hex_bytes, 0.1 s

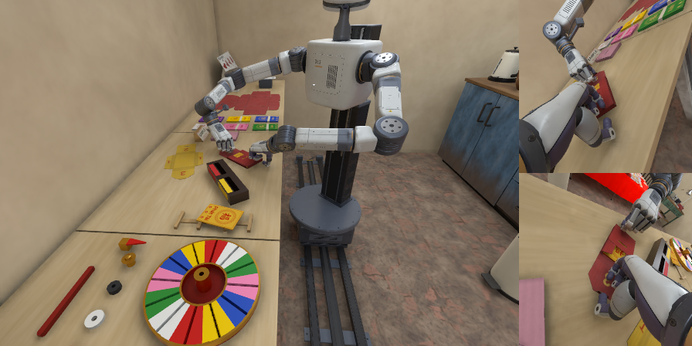R -177 529 1019, -4 100 4, 71 6 -70, 17, tips 17 23 107, 18 67 105, 6 44 75, -10 40 66, -21 39 59. L -16 519 891, -19 97 18, 68 26 -69, 12, tips 17 -28 106, 17 -66 108, 6 -43 74, -10 -40 66, -22 -39 60. Base. Camera 525, -2 54 84, 100 4 0

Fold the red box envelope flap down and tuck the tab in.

80480F7F983A7FE803CF4800800800800800800800800800800800800800800800800800800800800800DD9800800800800800800800800800800800800800800800800800800
